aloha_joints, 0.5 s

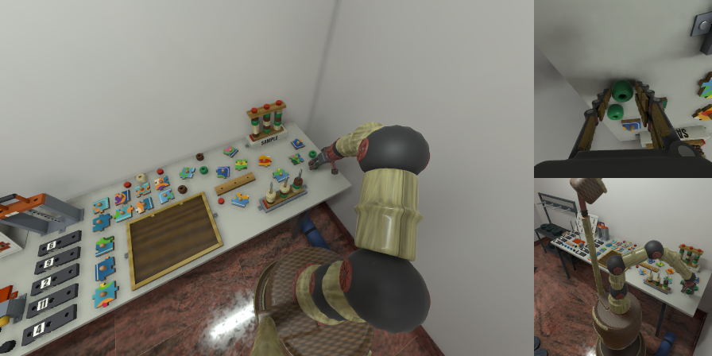R joints 24 0 62 77 35 24 -62, 619 -197 33, 41 6 -91, -14 99 1, 51. Torso joints 88. Base. Head -9 56. Camera 46 178 828, 55 -9 -83, -16 -99 0
[0.427, -0.006, 1.084, 1.347, 0.608, 0.415, -1.090, 0.38, 0.088, 0.000, 0.000, 0.000, -0.159, 0.977]

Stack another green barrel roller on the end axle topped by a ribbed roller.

[0.427, -0.006, 1.085, 1.348, 0.608, 0.414, -1.091, 0.26, 0.088, 0.000, 0.000, 0.000, -0.159, 0.977]
